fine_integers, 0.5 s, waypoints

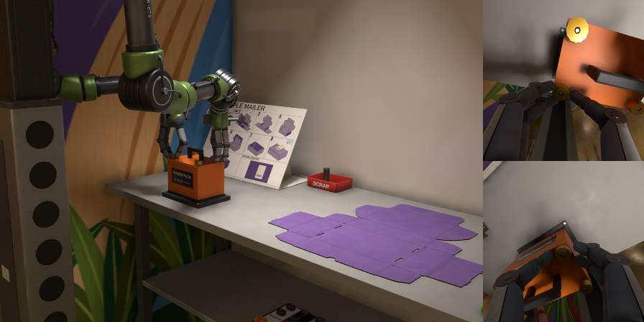R 463 -64 945, -1 -1 -100, -43 -90 2, 31, tips 0 -25 145, 12 23 147, -12 23 146. L 380 60 944, 0 -1 -100, 13 -99 1, 18, tips 0 17 144, 12 -21 147, -12 -14 146. Base. Camera -584 -1236 1285, 68 70 -22, 72 -70 1
46278,-6412,94504,30499,-6870,-43,3067,0,-2461,14523,1152,2317,14663,-1151,2314,14640,38037,6048,94381,31292,2073,-27,1770,0,1732,14404,1151,-2122,14662,-1152,-1373,14585,0,0,0

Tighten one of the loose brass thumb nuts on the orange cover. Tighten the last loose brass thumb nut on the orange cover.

46475,-6189,94565,31378,-18,-34,2611,0,-2343,14478,1152,2237,14623,-1151,2276,14596,38485,6138,94424,31176,3398,-38,2073,0,1932,14404,1151,-2209,14662,-1151,-1562,14484,-1,2,0
